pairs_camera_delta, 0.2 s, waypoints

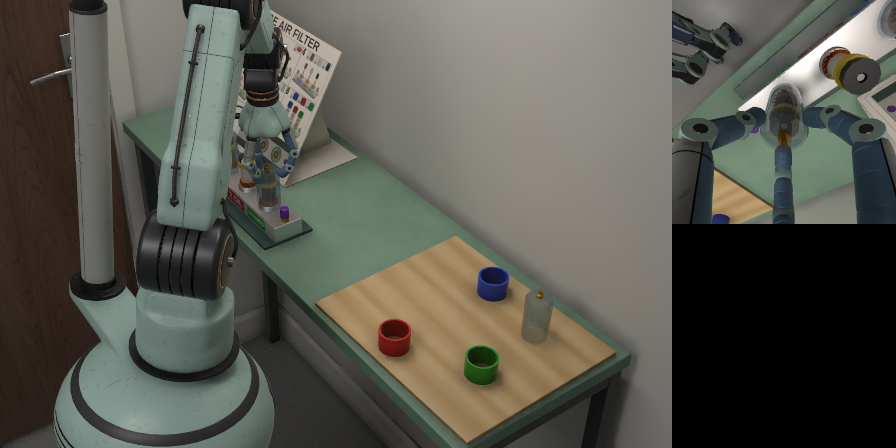R -131 -103 1865, 1 82 58, 55 -48 68, 40, tips 0 -28 147, 24 14 146, -25 13 146. Base. Camera 1991, -1 -81 -59

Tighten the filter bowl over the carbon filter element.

position x=-1 y=-1 z=+2 rotation rx=+0.8 ry=+22.9 rz=+16.1 grip=-15 thumb thumb_x=+0 thumb_y=+15 thumb_z=-5 index index_x=-14 index_y=-8 index_z=-6 middle middle_x=+16 middle_y=-9 middle_z=-7 | base forward=+0 left=+0 turn_left=+0.0
